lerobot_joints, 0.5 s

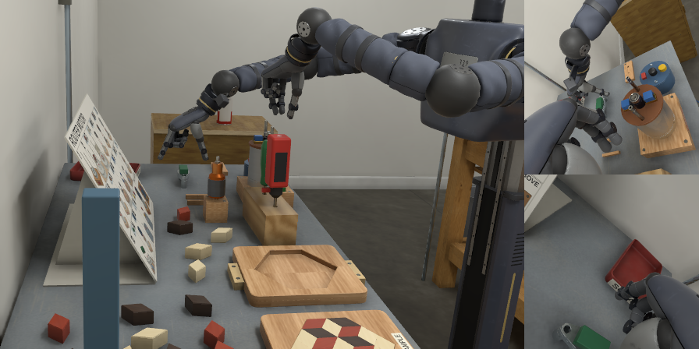R joints 71 47 -80 74 51 -56 48, 688 -347 78, 0 -2 -100, 98 -21 0, 72, tips 15 -12 123, 16 106 124, 6 44 75, -10 40 66, -21 39 60. L joints 84 19 -70 83 94 -72 -19, 543 -49 258, 0 0 -100, -15 99 0, 33, tips 14 -23 124, 24 -70 125, 7 -70 125, -10 -40 66, -21 -39 59. Torso joints 748. Base. Camera 1144 1195 509, -39 -88 -28, -92 39 7
{"right_j1.pos": 71.1, "right_j2.pos": 47.0, "right_j3.pos": -79.5, "right_j4.pos": 73.5, "right_j5.pos": 51.0, "right_j6.pos": -56.0, "right_j7.pos": 48.3, "right_grip.pos": 75, "right_thumb_x.pos": 15.0, "right_thumb_y.pos": -12.4, "right_thumb_z.pos": 123.0, "right_index_x.pos": 15.9, "right_index_y.pos": 105.8, "right_index_z.pos": 123.7, "right_middle_x.pos": 5.9, "right_middle_y.pos": 44.2, "right_middle_z.pos": 75.5, "right_ring_x.pos": -9.8, "right_ring_y.pos": 40.1, "right_ring_z.pos": 66.2, "right_little_x.pos": -21.3, "right_little_y.pos": 38.8, "right_little_z.pos": 59.5, "left_j1.pos": 84.3, "left_j2.pos": 18.6, "left_j3.pos": -70.3, "left_j4.pos": 83.3, "left_j5.pos": 94.3, "left_j6.pos": -71.7, "left_j7.pos": -18.9, "left_grip.pos": 34, "left_thumb_x.pos": 14.4, "left_thumb_y.pos": -22.9, "left_thumb_z.pos": 123.9, "left_index_x.pos": 23.9, "left_index_y.pos": -70.3, "left_index_z.pos": 125.2, "left_middle_x.pos": 6.7, "left_middle_y.pos": -70.5, "left_middle_z.pos": 125.3, "left_ring_x.pos": -9.7, "left_ring_y.pos": -40.5, "left_ring_z.pos": 66.3, "left_little_x.pos": -21.3, "left_little_y.pos": -39.4, "left_little_z.pos": 59.5, "t1.pos": 748.2, "forward.pos": 0.0, "left.pos": 0.0, "turn_left.pos": 0.0}

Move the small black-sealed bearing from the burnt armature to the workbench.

{"right_j1.pos": 72.2, "right_j2.pos": 50.8, "right_j3.pos": -78.8, "right_j4.pos": 82.5, "right_j5.pos": 52.9, "right_j6.pos": -58.0, "right_j7.pos": 45.6, "right_grip.pos": 52, "right_thumb_x.pos": 15.0, "right_thumb_y.pos": 3.9, "right_thumb_z.pos": 124.2, "right_index_x.pos": 14.9, "right_index_y.pos": 88.7, "right_index_z.pos": 123.1, "right_middle_x.pos": 5.7, "right_middle_y.pos": 43.9, "right_middle_z.pos": 74.6, "right_ring_x.pos": -9.9, "right_ring_y.pos": 40.1, "right_ring_z.pos": 66.0, "right_little_x.pos": -20.6, "right_little_y.pos": 38.9, "right_little_z.pos": 59.0, "left_j1.pos": 84.3, "left_j2.pos": 18.6, "left_j3.pos": -70.3, "left_j4.pos": 83.5, "left_j5.pos": 94.2, "left_j6.pos": -71.7, "left_j7.pos": -18.8, "left_grip.pos": 34, "left_thumb_x.pos": 14.6, "left_thumb_y.pos": -22.8, "left_thumb_z.pos": 123.9, "left_index_x.pos": 23.8, "left_index_y.pos": -70.4, "left_index_z.pos": 125.2, "left_middle_x.pos": 6.7, "left_middle_y.pos": -70.6, "left_middle_z.pos": 125.2, "left_ring_x.pos": -9.7, "left_ring_y.pos": -40.5, "left_ring_z.pos": 66.4, "left_little_x.pos": -21.2, "left_little_y.pos": -39.3, "left_little_z.pos": 59.5, "t1.pos": 748.2, "forward.pos": 0.0, "left.pos": 0.0, "turn_left.pos": 0.0}
